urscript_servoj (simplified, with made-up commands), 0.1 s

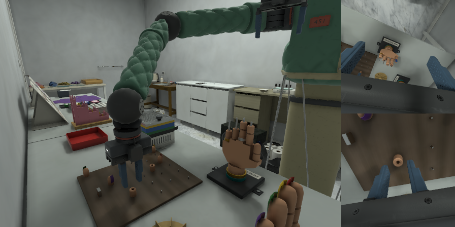R joints 85 37 -118 71 97 -59 -46, 914 -338 861, 0 0 -100, -98 19 0, 32. L joints 144 3 -121 128 131 -45 92, 440 -134 1262, 0 0 -100, 0 100 0, 110. Torso joints 835. Base. Camera 1161 32 1167, -72 -64 -27, -66 75 -2
right: servoj([1.4878, 0.6392, -2.0642, 1.2321, 1.6867, -1.0298, -0.7991])
right: rq_move(182)
left: servoj([2.5073, 0.0586, -2.1115, 2.2358, 2.2815, -0.7888, 1.6011])
left: rq_move(0)
set_torso([0.835])
set_base([0.000, 0.000, 0.0000])

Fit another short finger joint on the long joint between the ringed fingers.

right: servoj([1.4742, 0.6330, -2.0614, 1.2185, 1.6841, -1.0233, -0.8031])
left: servoj([2.5061, 0.0590, -2.1117, 2.2342, 2.2819, -0.7899, 1.5994])
set_base([0.000, 0.000, 0.0001])
